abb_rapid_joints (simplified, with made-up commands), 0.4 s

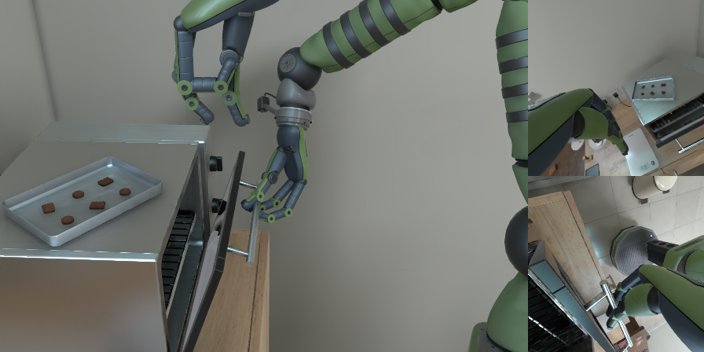R joints 22 4 -5 115 17 63 111, 504 -347 1014, 57 71 -42, -59 -1 -81, 4, tips 12 30 148, 22 43 142, 7 56 145. L joints -54 24 -1 72 -41 77 54, 511 -95 1289, 0 0 -100, -100 0 0, 7, tips 17 -26 146, 15 -61 144, 6 -34 82. Torso joints 402. Camera 439 462 1526, 5 -87 -49, -100 -6 0
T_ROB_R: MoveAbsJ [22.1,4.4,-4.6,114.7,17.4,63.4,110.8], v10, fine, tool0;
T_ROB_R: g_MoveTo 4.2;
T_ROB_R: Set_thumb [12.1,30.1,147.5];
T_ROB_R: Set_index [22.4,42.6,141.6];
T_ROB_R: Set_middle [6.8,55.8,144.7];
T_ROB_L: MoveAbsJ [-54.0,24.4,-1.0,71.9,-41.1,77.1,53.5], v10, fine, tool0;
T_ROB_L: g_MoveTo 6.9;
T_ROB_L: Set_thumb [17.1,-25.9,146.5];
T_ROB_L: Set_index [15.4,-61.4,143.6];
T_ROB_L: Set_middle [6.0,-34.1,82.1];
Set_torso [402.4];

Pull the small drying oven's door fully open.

T_ROB_R: MoveAbsJ [28.1,1.2,-9.7,131.6,25.4,49.8,87.2], v300, fine, tool0;
T_ROB_R: g_MoveTo 0.0;
T_ROB_R: Set_thumb [17.6,50.3,145.5];
T_ROB_R: Set_index [19.4,31.3,135.1];
T_ROB_R: Set_middle [5.7,41.0,136.9];
T_ROB_L: MoveAbsJ [-54.0,24.5,-1.0,71.7,-41.1,77.1,53.5], v10, fine, tool0;
T_ROB_L: g_MoveTo 5.6;
T_ROB_L: Set_thumb [15.6,-20.4,145.1];
T_ROB_L: Set_index [14.6,-60.8,143.5];
T_ROB_L: Set_middle [6.1,-33.7,82.6];
